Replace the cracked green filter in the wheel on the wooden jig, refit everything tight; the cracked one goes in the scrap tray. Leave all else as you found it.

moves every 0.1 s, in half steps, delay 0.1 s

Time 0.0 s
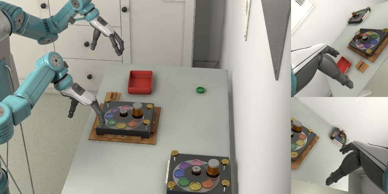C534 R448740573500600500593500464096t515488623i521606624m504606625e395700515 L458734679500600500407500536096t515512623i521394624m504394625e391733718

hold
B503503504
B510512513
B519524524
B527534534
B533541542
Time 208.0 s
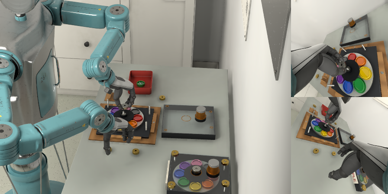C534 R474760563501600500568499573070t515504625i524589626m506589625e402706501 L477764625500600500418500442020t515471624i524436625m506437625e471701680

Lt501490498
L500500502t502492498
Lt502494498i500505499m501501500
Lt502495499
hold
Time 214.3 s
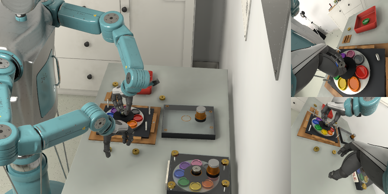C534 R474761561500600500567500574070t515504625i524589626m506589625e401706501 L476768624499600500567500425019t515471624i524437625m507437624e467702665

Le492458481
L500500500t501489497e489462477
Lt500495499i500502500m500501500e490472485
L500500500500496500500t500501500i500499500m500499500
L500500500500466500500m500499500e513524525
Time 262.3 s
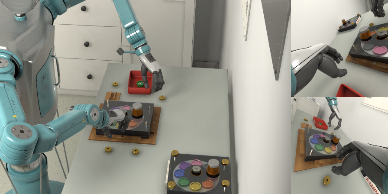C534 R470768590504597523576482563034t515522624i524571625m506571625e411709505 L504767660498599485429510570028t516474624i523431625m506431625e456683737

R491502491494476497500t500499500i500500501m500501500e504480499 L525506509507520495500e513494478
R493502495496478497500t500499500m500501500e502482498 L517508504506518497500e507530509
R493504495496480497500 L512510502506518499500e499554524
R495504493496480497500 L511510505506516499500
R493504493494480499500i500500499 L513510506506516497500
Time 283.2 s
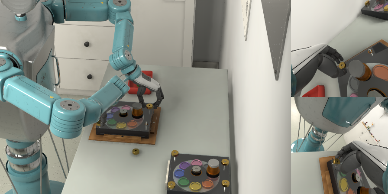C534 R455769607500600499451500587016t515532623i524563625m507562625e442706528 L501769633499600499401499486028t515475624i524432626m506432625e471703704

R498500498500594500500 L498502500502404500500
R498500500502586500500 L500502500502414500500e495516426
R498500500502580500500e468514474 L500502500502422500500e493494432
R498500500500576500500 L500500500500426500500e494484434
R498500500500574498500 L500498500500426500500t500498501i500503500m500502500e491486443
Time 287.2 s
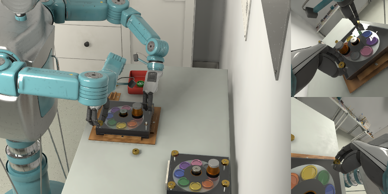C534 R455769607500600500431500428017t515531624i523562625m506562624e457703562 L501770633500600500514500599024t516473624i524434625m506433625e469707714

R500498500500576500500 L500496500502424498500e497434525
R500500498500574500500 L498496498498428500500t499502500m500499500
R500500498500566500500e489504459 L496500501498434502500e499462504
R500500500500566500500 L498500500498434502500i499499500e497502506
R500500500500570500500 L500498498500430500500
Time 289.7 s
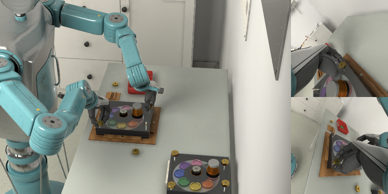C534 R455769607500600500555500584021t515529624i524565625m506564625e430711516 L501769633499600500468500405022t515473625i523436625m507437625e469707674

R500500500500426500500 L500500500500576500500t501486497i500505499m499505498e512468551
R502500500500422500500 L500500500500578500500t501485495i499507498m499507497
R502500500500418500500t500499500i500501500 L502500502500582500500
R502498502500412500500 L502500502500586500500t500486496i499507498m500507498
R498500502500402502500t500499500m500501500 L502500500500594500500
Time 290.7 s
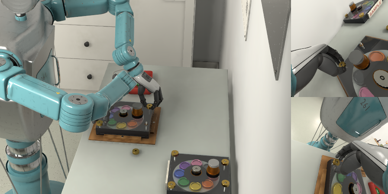C534 R455769607500600500411500546028t515526624i524568625m507568625e447706535 L501769633499600501409499542016t516468624i524438625m506438625e470695710

R500502500500416500500 L500502500500582500500m500505498
R500500498498432498500 L498500500500570500500t500489497i499505499
R500502498498440498500 L500502500498562502500t500491497i499504498m500504498
R500500500500444498500e515490540 L500502498500556500500t500493497e500506500
R500500500500446500500 L500500498500554500500t500493498i499504499e500548514
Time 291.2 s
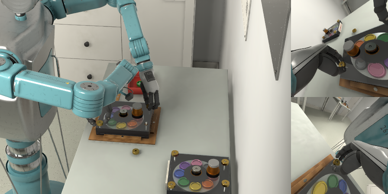C534 R455769607500600500402500480028t515526624i524568625m507568625e454706552 L501769633500600501455499590016t516469624i524437625m506438625e468688715

R500500500500444500500t500502500i500498500m500498500 L500500500500556500500t500490497e498578518
R500502500500434500500t501502500i500499500m500499500 L500500500500568500500t500488497i499505499m500505498e499588504
R500502500498426500500t500500501 L500502500500578500500
R500502500498446500500t500503500i500495500m500496500 L498500498498558500500t500496499i500502499m500502499
R500500500500480500500t500504500 L498500498498522500500t500501500i500499500m500499500
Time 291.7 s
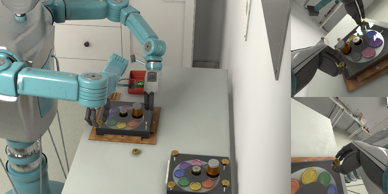C534 R455769607500600499429499430025t515527624i524567625m506567625e457704561 L501769633500600500511500599016t516469624i523437625m506438625e469705716

R500500500500526498500t500505500m500496500 L500500500502476498500t500502500
R500500500500562498500i500499500m500499500e494506470 L500500500502438498500t500502500i500498500m500498500e495456527
R500500500500576500500t501509498i499497499m500498499 L500498500500426500500t500502500i500497500m500497500
R500500498500572500500t503514496i499494498m500495498 L500496500498430500500t500502500i500497500e496452515
R500500500500568500500 L498498500500432500500i500498500m500497500e497474508
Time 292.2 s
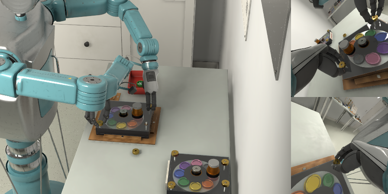C534 R455769607500600499408500460018t514530624i524562625m507564625e456705558 L501769633500600501476499597023t515472624i524434625m506435625e468700718

R498500500502566500500t503514496i499493498m499493498 L498500500500432500500t500502500
R498500500502568500500t502511497i499494499m499494498e483504448 L500500500500430500500i500499500m500498500
R500500500500576502500t501509498i499495499m500495499 L502498498498424500500
R500500500500584500500t501509498i499496499m500496499 L502498498498414498500
R500500500500598500500t501507498i499497499m500497499e460500422 L502500498500400498500e514524450
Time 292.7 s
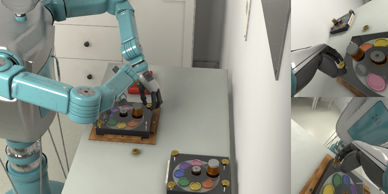C534 R455770607499600499403500524017t515531624i524562625m507563625e452706545 L501769633499600501422499563027t515474624i524432625m506432625e468699718

R500500500502610500500t501506498m500498499 L502500498500388500500
R500500500502614500500i500498499e443488415 L502498500500384500500e515520409
R500500500500614500500t501505499 L500500500500384500500
R502500500500606500500t502508498i499497499m499496499 L500500500502394500500e504522407
R502500500502596500500t502511497i499495499m499494498 L498502500502404500500
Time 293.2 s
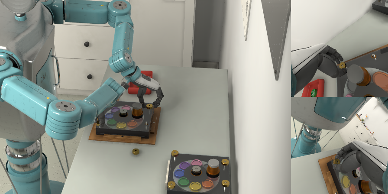C534 R455770607500600499466501594017t515530624i524562625m507564625e440704525 L501769633499600499405499470027t515474624i524432625m506432625e472705700

R502500500502586500500t502514496i499493498m499493497 L498502500502412500500e495516426
R500500502500580500500t501513496e473508475 L498502500500420500500e495494430
R500500502500576500500m500494498 L500502500500424500500e494482436
R502500500500576500500 L502500500500426500500t500499500i500501500m500501500e492486437
R502500500500574500500i498495498 L500500500500428500500t500498500i500500501m501500500
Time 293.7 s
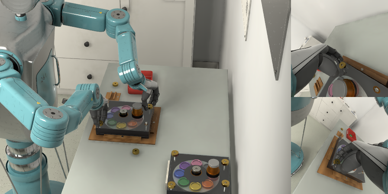C534 R455770607500600500538501593016t515531624i524561625m506563625e431704516 L501769633500600500451500413027t515474624i524432625m506432625e471706681

R502500500502572500500t502510497i499495499m500495498 L500502500500430500500t501494499i500502500m500502500
R504500499502548498500t501504499i500498499m500498499 L500504500500454500500t500497500i500503500m500503500
Rt500499500i501500500m500501500 Lt500497501i500506500m500504501
Ri500501500 Lt500503501i500504500m500504501
Rt499499500i500502500m500502500 L500500500t500498499i500501499m500500499
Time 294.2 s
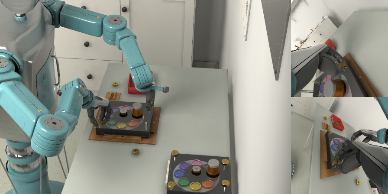C534 R455770607500600500572499570019t515529624i525562625m506564625e430713517 L501769633500600499489499401020t515471625i524436626m507436625e468708671

Rt500499500i500503500m500503500 Lt501492497i499502498m500501498
Rt500497500i500504500m500504500 Lt500494498i500501499m500500499
Rm500502500 Lt500495499i500503500m500501500
Ri500501500
R498500502500490500500i499501500 L500500502500510500500t500495499i499504499m500502499
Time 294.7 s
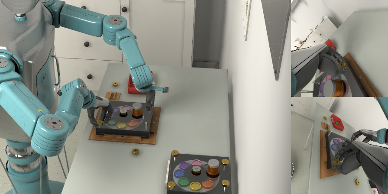C534 R455770607500600500572500570026t515526624i525567625m506568625e431712517 L501770633500600499489499401018t515470624i524437625m506436624e468708671

R498498500500464502500i499501500m500501500 L500500500500536500500t500493499i499504499
R500498500500442502500 L500498500500558500500i499504499m500503500e512478535
R500498500500430500500i500501500 L500498500500570500500t501491498i499505499m500503500
R500500500500426500500 L500500502500574500500t501490497m500504499
R502500500500424500500 L500500502500576500500t501488497i499506498m500505498
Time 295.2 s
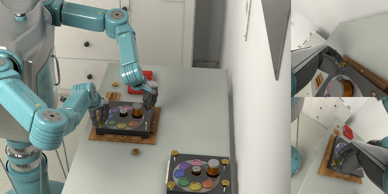C534 R455769607500600500537500593027t515526624i524568625m506568625e430706516 L501770633500600500449500414017t516469624i523437625m506437625e470705678

R502500500500420500500 L500500500500580500500t500487496i499507498e509472555
R500500500500414500500 L500500500500584502500
R500498502500406500500 L500500500500590502500
R498498502500396502500 L500500500500602500500e498474583
R498500502500388502500 L500500500500610500500t500489497i499506498
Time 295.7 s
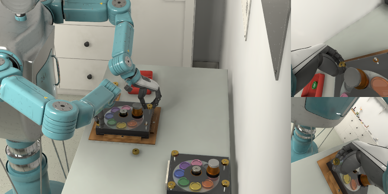C534 R455769607500600499462501592028t515526624i524568625m506569625e438703522 L501770633500600500403500474016t515468624i524437625m506438625e472699694

R498500502502384500500 L500500500500614500500t500488497i499507498e487476590
R498500500502386500500 L500500500500612502500
R500500500500396500500 L498500500500604502500i499506498e485478558
R500500500498410498500 L498502500498590502500t500489497
R500500500498426498500e526490559 L498502500498574502500t501491497e493468509
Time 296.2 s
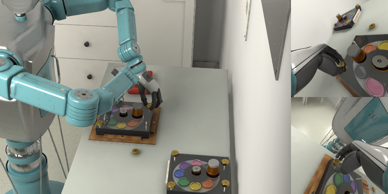C534 R455769607499600501402499520028t515526624i524568625m506569625e451707542 L501770633500600501425499566016t515468624i524437625m507437625e469693714

R500500498498438498500 L498500500498562502500i499506498
R500500498500444500500 L500500500500556500500
R500502500500446500500 L500500498500552500500m499506497e501530508
R498500502500448500500 L500500498500552502500t501489497i499507498m499507497e500570518
R500500500500440498500t500501500 L500500498500560502500t501492498i499505499m500504499e500592512
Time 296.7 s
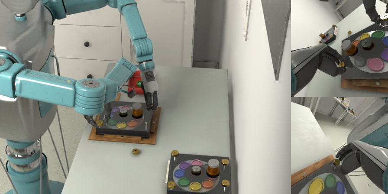C534 R455769607499600500406500465028t515526624i524568625m506569625e455705555 L501770633501600501469500595016t515469624i524438625m506438624e468690715

R500502500500428498500t501506499i500498500m500498500 L500502500500572500500
R500504500498434500500t500504500i500497500m500496500e508488535 L498500500498570500500t500495498i500503499m500502499
R500502500498464500500t500504500i500496500m500495500 L496500501498540500500t500499500i500501500m500501500
R500500500500502500500t500498500i500496500m500495500 L498500498500500500500t500501500i500499500m500500499
R498498500500544500500t500502499i500499499m500500499 L498500500504456498500t500501500i500498500m500498500
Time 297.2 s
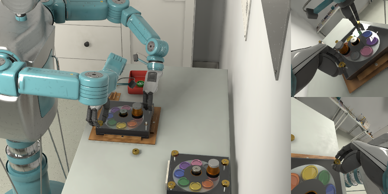C534 R455770607500600499431499427020t515530624i524565625m506565625e457703563 L501770633500600499515501599018t515470624i524438625m506437625e469706714

R498500500500570500500t501508498i499498499m500498498 L500500500504430498500t500501500i500497500m500498500e495446525
R500500500500574500500t501515496i499496498m500495497 L500498500500426498500t500502500i500497500m500497500
R500500498500568500500i499495499 L500498500498434500500e497454508
R500500498500566500500i499494499m499494499 L498498500498436500500t500502500i500498500e499482504
R498500500500566500500e484502452 L498500500498434500500t501502500
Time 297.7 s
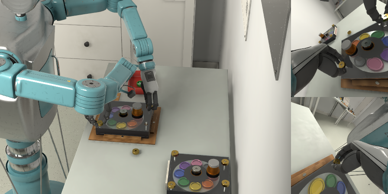C534 R455770607500600499403500476016t514532624i524563624m507564624e455706555 L501770634500600501460499592024t514472624i524434625m506434624e468695718

R498500500500570500500t502511497 L500498498500428500500m500499501
R500500500502578500500m500496498e474502439 L502498498500418500500i500499500
R500500500502590500500 L502500498500408498500
R500500500500604500500e455498417 L502498500498396498500
R500500500500612500500 L502498500498386498500m500499500
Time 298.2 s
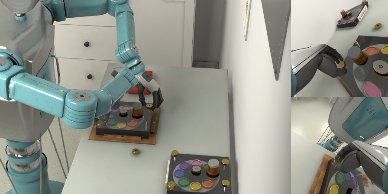C534 R455770607500600500412500547016t515532624i524562625m506563624e449707540 L501769633499600501409499542027t515474624i524432625m506432625e469699715

R500500500500614500500e443486418 L502500498500384500500e514524405
R500500500502610500500t502513496i499494498m500495498 L500502498502388500500t500501500
R502502500502602500500m500495499 L498500500502398500500
R502500502502594500500 L498502500500406500500e496522422
R500500502500586500500e468500470 L498502500500414502500
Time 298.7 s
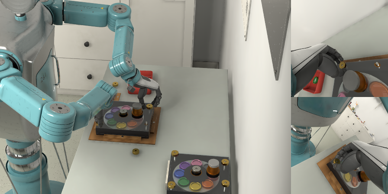C534 R455770607500600500480500598016t515532624i524563625m506563624e436703521 L501769633500600500410500456028t515475624i524432625m506432625e472706693

R500500502500580500500 L500500500502420502500e493494432
R500502502500578500500 L498502500502424500500e492482437
R502500502502576500500 L502500500500426498500
R502500502502574500500 L500502500500428500500t500496499i500502499m500502499
R504500501500562500500t501508498i499496499m500497499 L500504500500440500500t500499500i500501500m500501500
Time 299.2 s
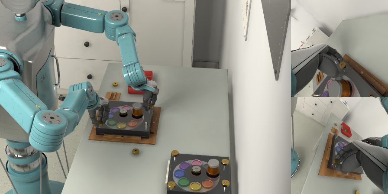C534 R455770607500600500556500583016t515532624i524562625m506563625e430707516 L501769633500600499469499405028t515475624i524432625m506432625e470706677

R504500501500534500500t500501500i500499500m500499500 L500502500500468500500t500496500i500504500m500505500
R504500499500500500500t500499500i500501500m500501500 L500500502500502500500
R502500500500464500500t500499500i500502500m500502500 L500500502500536500500t500497500i500504500m500505500
R500500500498440500500t500499500i500503500m500503500 L502500500500560500500t500499500i500499500m501500500e512472535
R500500500500430500500t500498500i500503500m500503500 L500500500500572500500t500496499i499501499m500501499
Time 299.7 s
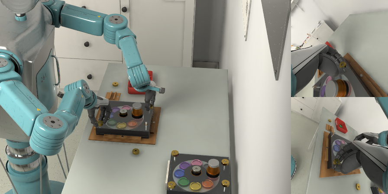C534 R455770607500600500559500581020t515529624i524564625m506564625e430711516 L501770633500600500473500404020t516471624i524436625m506437625e469708674

R502498500500426500500i500502500 L500500500500574500500t500490497i499504499m500504498e514464545
R504498499500424500500t500499499 L500500500500576500500t501486496i499507499m500506498
R504500499500420500500t500499500m500501500 L500500502500580500500i499507498m500505498
R500500500500416500500t500498500i500501500m500501500 L502500502500584500500t501487496i499508498m500506498
R498500502500408500500 L502500500500590502500
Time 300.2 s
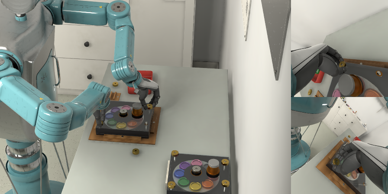C534 R455770607500600499495501600025t515527624i524566625m506567625e434701518 L501770633500600500418500443016t516469624i523437625m506439624e472700686

R498500502500396502500 L502500500500602502500
R498500502500386502500i500501500 L500500500498610500500t500488497i499506498m500504499
R498498500502382500500m501501500e557510584 L500500498498616500500t500490497m500503499e487480592
R500500500500386500500 L500500498500614502500t500488497m500504499
R500500500500398500500 L498500498500604502500t500486496i499507498m500505498e485474556
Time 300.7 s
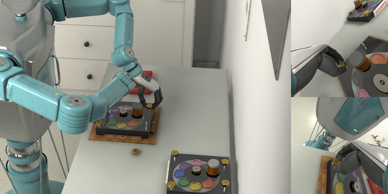C534 R455769607500600500415500553027t515526624i524568625m506568625e446706534 L501770634500600501406500535016t516469624i523437625m506439625e471696708

R500500500500410500500 L498500498498588502500
R500500498498426498500e526488559 L496500499498574500500t501487496
R500500498498438498500 L496502499500564500500i499508498
R500500500500444498500 L498500498500558500500
R500500500500446500500 L498500496500554500500e501524506
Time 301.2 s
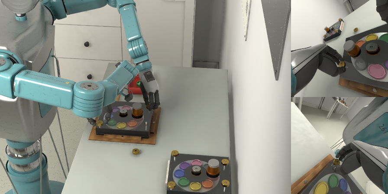C534 R455769607500600500401500484027t515526624i524568625m507568625e454705551 L501770634500600501452499588016t515468624i523437625m507438625e468689715

R500500500500446500500 L498500496500554500500e499566520
R500502500500440500500i500501500 L498500498500560502500e500590512
R498502500500430498500t501504500i500499500m499498500 L498502498500572502500
R498502500500434498500t500503500i500498500m500497500 L496502499500570502500t501492498i500504499m500504499
R500502500500462500500t500503500i500497500m500496500 L494500499500542500500t500499500i500501500m500501500
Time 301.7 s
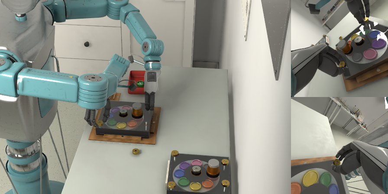C534 R455770607500600500425500434025t515528624i524568625m506567625e457704560 L501770633500600500504500600016t515469624i523437625m507439625e468703717

Rt500503500i500497500m500496500 Lt500501500i500499500m500499500
Ri500497500m500496500 L496502501t500501500i500498500m500498500
Rt500498500i500497500m500501500 Lt500501500i500497500m500497500
Rt500503499i499500500m500499499 Lt501501500i500497500m500497500
Rt501509498i499498499m500496498 Lt501502500m500497500
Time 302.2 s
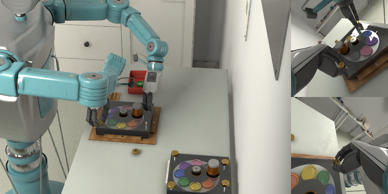C534 R455770607500600500432500427020t515529624i524563625m507565625e457704562 L501770633500600500516500599022t515472624i524435625m507436625e469706714

R500500500500504500500t501513497i499497499m499493498 L500500500500496500500
R500500500500528500500t501509498m500495499e499496490 L500498500500472500500i500499500m500498500
R498498500500560500500m500494499 L502498500502440500500t500501500i500499500
R498498500500574500500 L500496500500426500500i500499500m500499500e495440523
R500500500500570500500t500509498 L498496500498430500500m500499500e496450515
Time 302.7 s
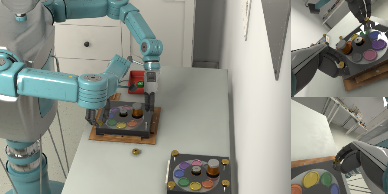C534 R455770607500600500414500448017t516531624i523563625m507564625e457704560 L501770633500600501488499599026t515474624i524433625m507433625e468703717

R500500500500566500500i500497499 L496498501498434500500e496488513
R500500500500570500500 L498502500500430500500t500501500e496528513
R500500500500576500500 L502500500500422500500
R500500500500582500500 L504498498500416498500
R500500500500588500500e467500428 L504498498498410498500
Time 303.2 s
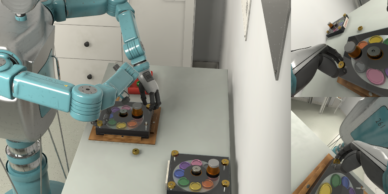C534 R455770607500600499401500511017t515531624i524563624m507563626e453706548 L500770634499600501431499572028t515475624i524432625m507432625e467701720

R500500500500600500500 L502500498498396498500
R500500500500610500500e449492414 L502500500500386500500e516524421
R500500500502616500500 L500500498500384500500
R500500500502614500500 L500500500502386500500e511510400
R502500500500604500500t501511497i499496499m499493497 L500500500502396500500
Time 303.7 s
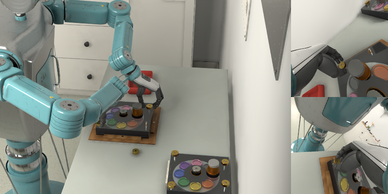C534 R455770607500600499451501587017t515532624i524563624m507563626e442705528 L501769633499600499401499485028t515475624i524432625m507432625e471708705

R502500500500594500500t501512496i499495499e462472458 L500500500502406500500
R502500502502584500500t501513496i499494499m500492497 L498502500500414500500e497502426
R500500502502578500500m500492497e471514475 L498502500502420500500e497474430
R500500502502576500500 L502500500502424500500e494470434
R500500500500576500500m500493497 L502498500500426500500t500498500i500502500m500502500e490484441
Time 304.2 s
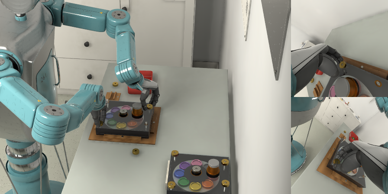C534 R455770607500600500528500596016t515532624i524562625m506562625e432702517 L501770633500600500442500418028t515475624i524432625m507432625e471708684

R502500502500574500500 L500500500500428500500t500496500
R502500502500568500500t501508498i499497499m500495498 L500502500500434500500t500498500
R502498500502544500500t500503499i500499499m500498499 L500504500500460500500t500496500i500505500m500505500
R504498499502512500500t501500500i500501500m500501500 L500502502500492500500t500499500i500501500m500501500
R502498500500474500500t500499500i500501500m500501500 L500500502500528500500t500494498i500503499m500503499
